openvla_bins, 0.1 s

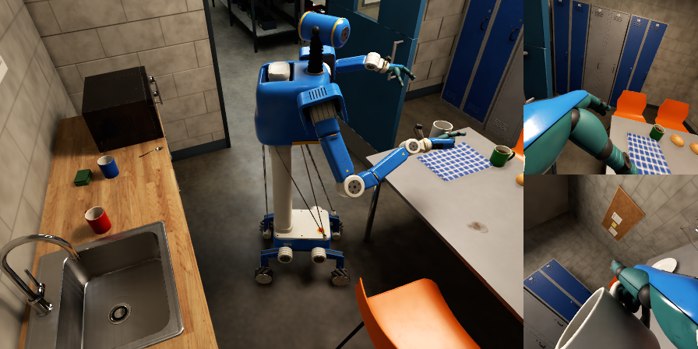R 848 -183 1550, 67 -50 54, 74 41 -54, 0, tips 55 100 78, 22 46 56, 5 45 53. L 785 -503 1875, 60 80 -8, -72 49 -49, 96, tips 15 12 123, 21 -106 124, 4 -106 125. Base. Camera 2034, -7 -75 -65

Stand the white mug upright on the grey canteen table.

128 128 128 128 128 128 0 128 128 128 128 128 128 128 128 128 128 128 128 128 128 128 255 128 128 128 128 128 128 128 128 128 128 131 134
